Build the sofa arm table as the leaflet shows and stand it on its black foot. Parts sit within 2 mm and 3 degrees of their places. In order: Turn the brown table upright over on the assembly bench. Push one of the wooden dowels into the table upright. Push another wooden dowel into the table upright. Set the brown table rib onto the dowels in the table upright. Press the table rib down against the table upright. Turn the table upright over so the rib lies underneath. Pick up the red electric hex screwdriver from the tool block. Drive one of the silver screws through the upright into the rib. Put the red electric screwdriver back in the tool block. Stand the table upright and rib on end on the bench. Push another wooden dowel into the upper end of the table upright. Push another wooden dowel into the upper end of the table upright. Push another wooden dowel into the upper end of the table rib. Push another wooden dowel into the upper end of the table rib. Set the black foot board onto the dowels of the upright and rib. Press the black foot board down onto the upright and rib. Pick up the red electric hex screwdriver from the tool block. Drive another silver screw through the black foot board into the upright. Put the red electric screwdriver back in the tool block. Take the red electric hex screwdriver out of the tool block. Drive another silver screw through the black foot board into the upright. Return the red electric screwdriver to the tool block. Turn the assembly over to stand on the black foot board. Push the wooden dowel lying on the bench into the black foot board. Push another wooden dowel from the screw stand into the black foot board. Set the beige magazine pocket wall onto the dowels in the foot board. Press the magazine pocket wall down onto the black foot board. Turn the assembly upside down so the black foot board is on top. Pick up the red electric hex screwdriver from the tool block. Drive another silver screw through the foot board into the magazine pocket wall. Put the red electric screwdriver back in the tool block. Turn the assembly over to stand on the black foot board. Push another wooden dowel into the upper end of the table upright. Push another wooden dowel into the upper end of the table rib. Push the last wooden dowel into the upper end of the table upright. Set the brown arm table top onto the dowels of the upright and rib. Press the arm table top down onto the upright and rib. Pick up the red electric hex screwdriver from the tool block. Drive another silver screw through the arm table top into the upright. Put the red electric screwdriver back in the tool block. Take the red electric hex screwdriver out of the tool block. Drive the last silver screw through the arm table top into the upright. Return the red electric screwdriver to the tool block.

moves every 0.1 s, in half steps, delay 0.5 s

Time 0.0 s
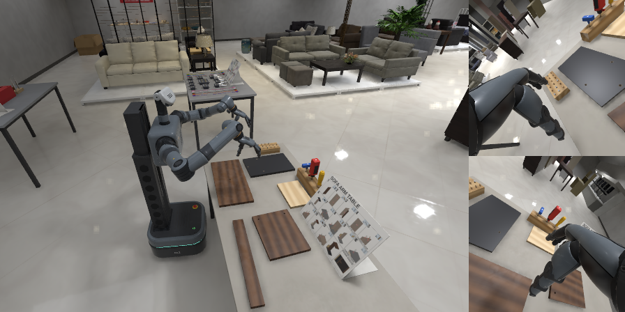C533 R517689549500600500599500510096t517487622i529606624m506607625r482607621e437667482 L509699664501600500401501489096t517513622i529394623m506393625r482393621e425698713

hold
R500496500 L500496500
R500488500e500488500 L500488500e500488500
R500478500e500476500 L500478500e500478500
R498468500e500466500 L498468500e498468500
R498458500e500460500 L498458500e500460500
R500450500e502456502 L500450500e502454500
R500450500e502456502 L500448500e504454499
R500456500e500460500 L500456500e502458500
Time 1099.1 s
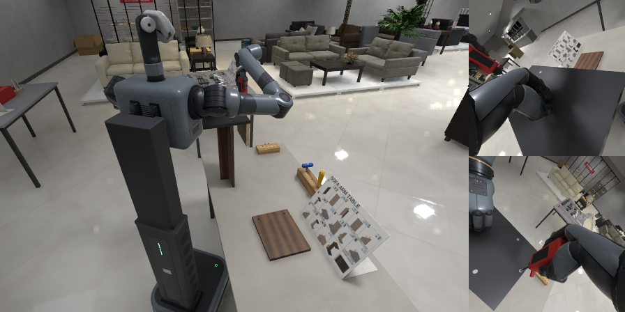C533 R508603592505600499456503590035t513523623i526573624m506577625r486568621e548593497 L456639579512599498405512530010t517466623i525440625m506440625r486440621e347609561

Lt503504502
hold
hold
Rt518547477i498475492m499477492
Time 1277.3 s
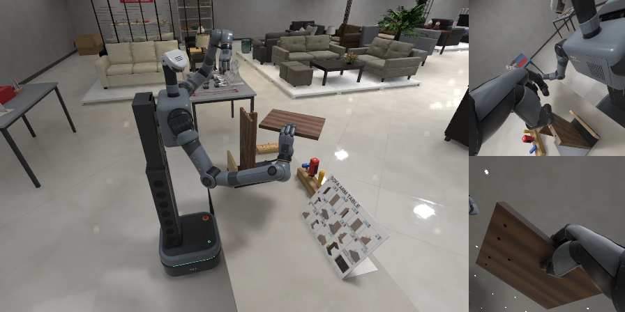C533 R561626509536479591486402483011t517534623i525562625m506561625r486561621e469684488 L481589613500599489503511599007t517470608i525437609m506456575r487460567e443609684

hold
E501500
E518497
E547490
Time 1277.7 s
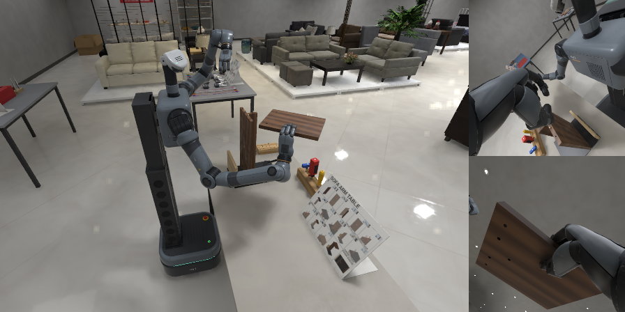C533 R561626508537479591486402483011t517534623i525562625m506561625r486561621e468684488 L481589612500599489503511599007t517470608i525437609m506456575r487460567e443609684

E581483
E606478
E615477
E605479
E578484
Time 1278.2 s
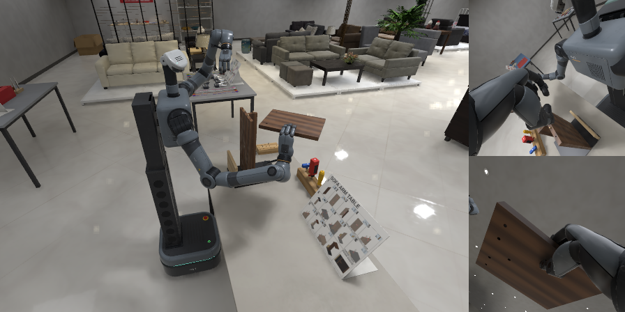C533 R561626508537479591486402483011t517534623i525562625m506561625r486561621e468684488 L481589612500599489503511599007t517470608i525437609m506456575r487460567e443609684

hold
hold
hold
hold
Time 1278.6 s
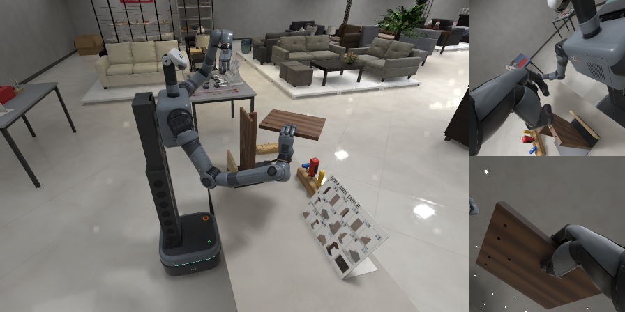C533 R561626508537479591486402483011t517534623i525562625m506561625r486561621e468684488 L481589612500599489503511599007t517470608i525437609m506456575r487460567e443609684

hold
hold
hold
Li500499501
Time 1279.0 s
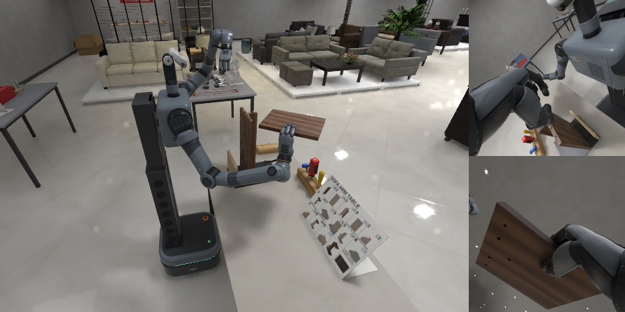C533 R561626508537479591486402483011t517534623i525562625m506561625r486561621e468684488 L481589612500599489503511599007t517470608i525437609m506456575r487460567e443609684

Lt500506506i501491509m500499509r500501504
Lt499521515i502476516m500487532r500501521
Lt500534515i503466514m500458547r499477547
Lt501534508i503470506m500445539r496442550
Lt501524500i502480498m500451519r495439533
Lm500471503r496455509
Lm500487499r498480498
Lr499491498
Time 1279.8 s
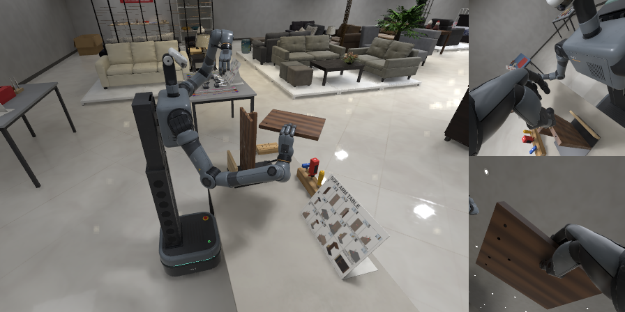C533 R561626508537479591486402483011t517534623i525562625m506561625r486561621e468684488 L481589612500599489503511599043t516489622i527414625m506445606r487460589e443609684

R495496515502496499500 L501502498t500496501i500504500m500505499r500503499
R491498545503488497500 L507510496t500490502i499510501m500512500r501511500
R486498569503482497500 L512514493500498500500t500489501i499510500m500512500
R485498579503480497500 L516516494t500487500i499508499m500513500r501511500
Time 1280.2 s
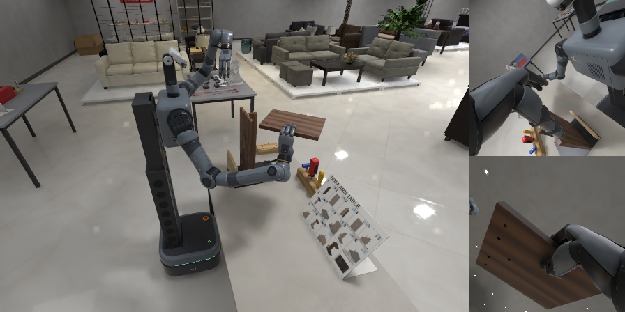C533 R561626508537479591486402483011t517534623i525562625m506561625r486561621e468684488 L481589612500599489503511599096t517512622i529396624m506396625r483400623e443609684

R485500579503478497500e506502521 L516516494t500489500i499507499m500512500r501511500
R485500577504478499500e507500519 L515516492500498500500t500488500i499511500m500512500r501511500
R484498573504480499500e509502526 L516516490t500487500i499512500m500512500r501511500
R484498575503480497500e511500533 L514516489t500488500i499511500m500512500r501512500
